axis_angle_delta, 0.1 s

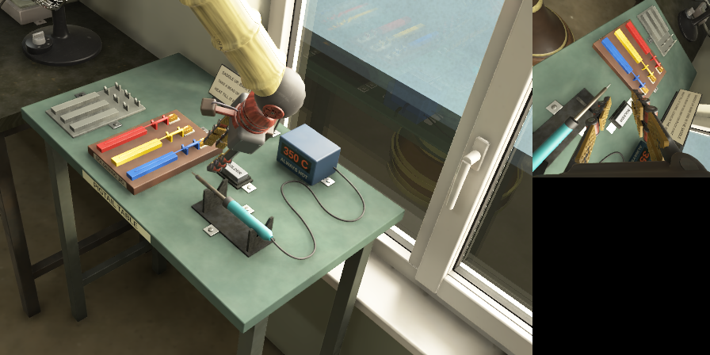R 656 110 98, -15 54 -83, 36 81 46, 42. Base. Camera 286 -793 882, 36 67 -65, 91 -39 10

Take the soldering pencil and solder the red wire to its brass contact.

position: 0.2 -3.6 -0.1; rotation: -0.28 0.49 -0.83 14.5
base: 0.0 0.0 0.0
